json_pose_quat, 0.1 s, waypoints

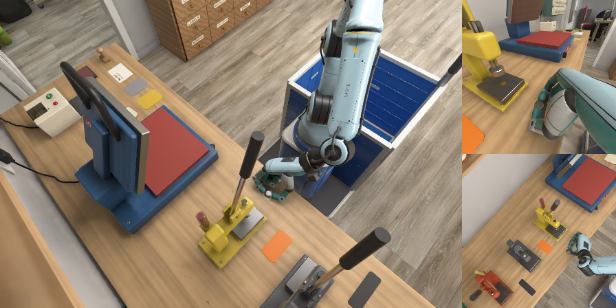R 670 76 858, 56 13 -82, 22 -98 0, 11, tips 21 35 128, 21 74 130, 7 52 79, -12 49 71, -26 48 64. Camera 917 247 1691, -29 -38 -88, -71 70 -7
{"arm": {"position": [0.670, 0.076, 0.858], "rotation": [0.033, -0.948, -0.107, -0.299], "gripper": 0.011, "thumb": [0.021, 0.035, 0.128], "index": [0.021, 0.074, 0.130], "middle": [0.007, 0.052, 0.079], "ring": [-0.012, 0.049, 0.071], "little": [-0.026, 0.048, 0.064]}}

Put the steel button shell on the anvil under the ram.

{"arm": {"position": [0.670, 0.076, 0.862], "rotation": [0.033, -0.948, -0.106, -0.300], "gripper": 0.009, "thumb": [0.020, 0.036, 0.128], "index": [0.022, 0.071, 0.129], "middle": [0.007, 0.053, 0.080], "ring": [-0.012, 0.049, 0.070], "little": [-0.025, 0.049, 0.064]}}
